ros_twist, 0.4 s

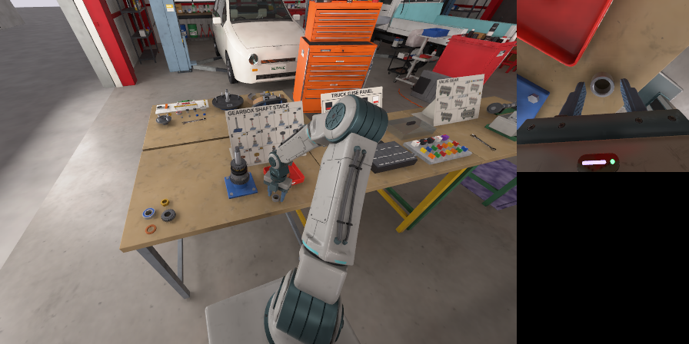R 510 -138 25, 0 0 -100, -77 -64 0, 52. Camera 1 123 723, 68 -23 -69, -33 -95 0

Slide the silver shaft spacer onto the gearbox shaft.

twist: {linear: {x: 0.001, y: -0.001, z: -0.015}, angular: {x: 0.00, y: 0.00, z: 0.00}}
gripper: {position: 0.052}
